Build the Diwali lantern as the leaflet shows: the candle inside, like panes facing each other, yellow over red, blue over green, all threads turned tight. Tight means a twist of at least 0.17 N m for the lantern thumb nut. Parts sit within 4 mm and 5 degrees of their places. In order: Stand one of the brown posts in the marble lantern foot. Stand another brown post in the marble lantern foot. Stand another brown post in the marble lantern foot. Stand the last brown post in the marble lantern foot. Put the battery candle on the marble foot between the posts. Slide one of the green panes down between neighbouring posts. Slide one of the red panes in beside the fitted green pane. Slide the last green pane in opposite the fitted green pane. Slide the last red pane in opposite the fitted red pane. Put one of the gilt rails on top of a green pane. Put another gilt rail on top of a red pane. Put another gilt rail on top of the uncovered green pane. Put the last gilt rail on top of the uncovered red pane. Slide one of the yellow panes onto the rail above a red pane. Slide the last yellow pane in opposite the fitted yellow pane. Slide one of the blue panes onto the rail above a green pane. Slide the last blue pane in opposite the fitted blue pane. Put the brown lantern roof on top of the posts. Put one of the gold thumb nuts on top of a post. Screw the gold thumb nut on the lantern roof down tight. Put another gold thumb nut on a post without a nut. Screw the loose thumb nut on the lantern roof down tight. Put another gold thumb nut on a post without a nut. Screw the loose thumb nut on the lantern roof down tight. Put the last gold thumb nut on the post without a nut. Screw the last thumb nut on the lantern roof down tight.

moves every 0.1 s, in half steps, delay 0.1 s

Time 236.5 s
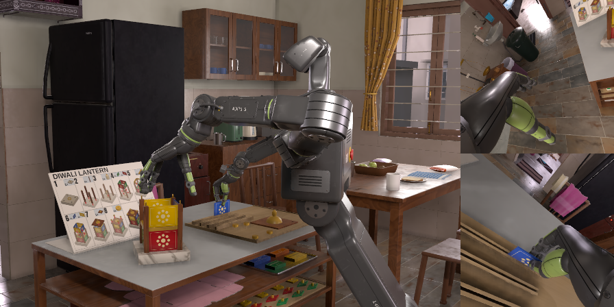C507 R490628818499600500424499565000t515537625i524552626m507553626r490540566l479539560e569547770 L463566566500600500595500469096t515512623i521394624m504394625r487393622l472396602e546518511

Rt501510496i498496498m499497498r500500497l500500497
hold
R501486498t501509497i499495498m500496498r500500497
R501468498m500496498r500500497l501501497
R494450488500498500500
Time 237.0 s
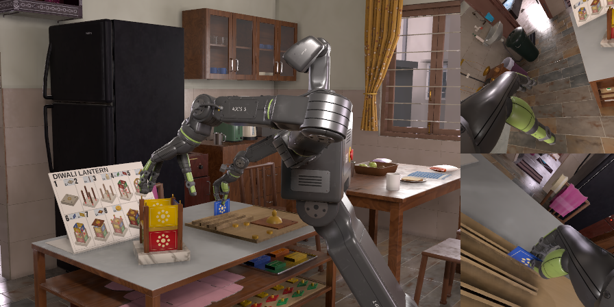C507 R490627818499600500424499565000t515539624i524552625m506553625r490540563l479539557e570547770 L463566566500600500595500469096t515512623i521394624m504394625r487393622l472396602e546518511

R483438465500492500500r500500497e518472503
R471432437500486500500r500500497l500500498
R461430410500482503500
R453432394500478503500r500501497l500500498
R449432389500476500500
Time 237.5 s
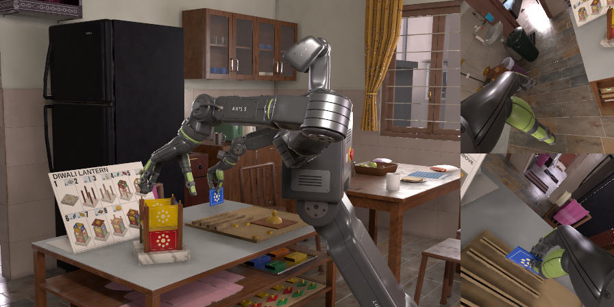C507 R483610803497600501418497557000t515538624i524552625m506553625r490540559l479540553e575541771 L463566566500600500595500469096t515512623i521394624m504394625r487393622l472396602e546518511

R447436390500476500500
R448438388499476502500r500501499l500501499e472476497
R449442386499476502500
R449444386502476501500
R447450385502476501500r499501499l500501499
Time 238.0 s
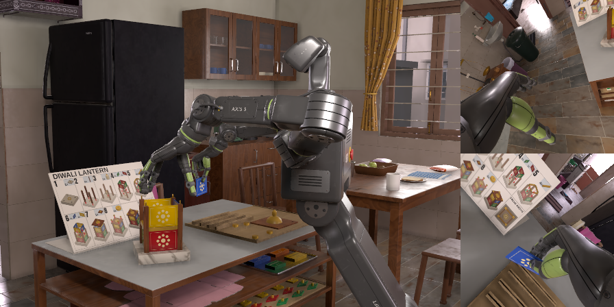C507 R469593773496600501407496537000t515538624i524552625m506553625r490542557l478541552e570536770 L463566566500600500595500469096t515512623i521394624m504394625r487393622l472396602e546518511

R446452384499474502500
R444456383499474502500e433474484
R445458381500474503500e429472478
R446462380500476503500e426476473
R446468380499476502500e420482467
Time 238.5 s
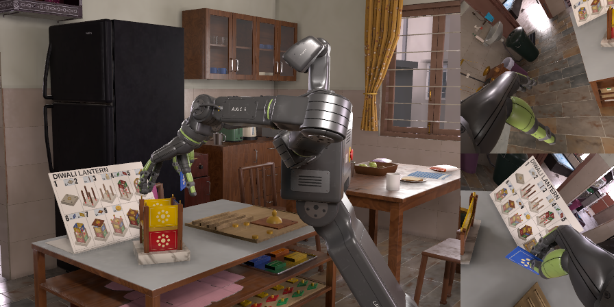C507 R454582740495600501401495513000t515538624i524552625m506553625r490542556l478542551e554530767 L463566566500600500595500469096t515512623i521394624m504394625r487393622l472396602e546518511

R445470381499474502500e416482459
R446476380500472503500e418482453
R445480379500474503500e418486446
R445484379500474503500e419492439
R447488382500474503500e422498434
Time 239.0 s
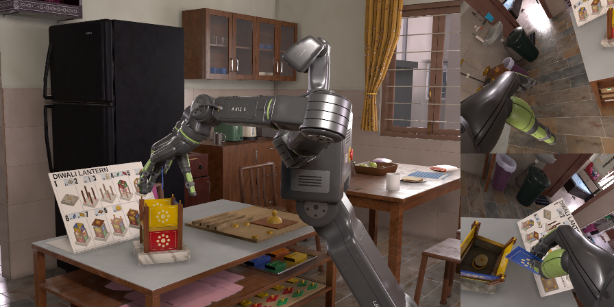C507 R438575707494600500401494489000t515538624i524552625m506553625r490542556l478542551e531525755 L463566566500600500595500469096t515512623i521394624m504394625r487393622l472396602e546518511

R449490386500476503500e427502430
R461504410500480503500e443508442
R479524448500488503500e469512465
R493526483e488512486
R501512498e497510498
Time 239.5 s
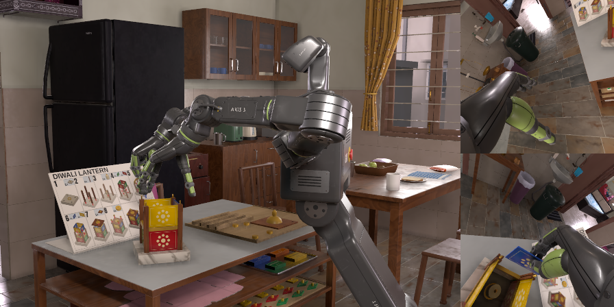C507 R427578683493600500404493472000t515538624i524552625m506553625r490542556l478542551e515526739 L463566566500600500595500469096t515512623i521394624m504394625r487393622l472396602e546518511

R503500502499500502500
hold
hold
hold
hold
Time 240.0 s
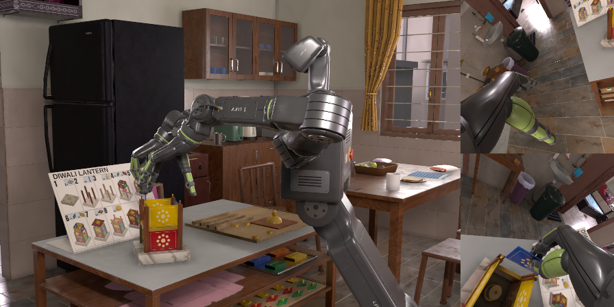C507 R427579683492600499404492472000t515538624i524552625m506553625r490542556l478542551e514527739 L463566566500600500595500469096t515512623i521394624m504394625r487393622l472396602e546518511

R504496505
hold
hold
R504498501
hold
R503500502
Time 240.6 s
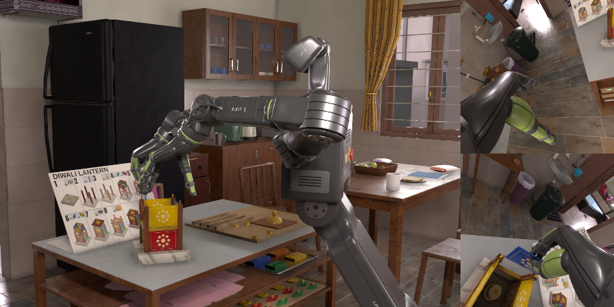C507 R427579684492600499404492472000t515538624i524552625m506553625r490542556l478542551e514527739 L463566566500600500595500469096t515512623i521394624m504394625r487393622l472396602e546518511

R503508502498502499500
R503518502
R502520501497502500500
R503516500
R504514501
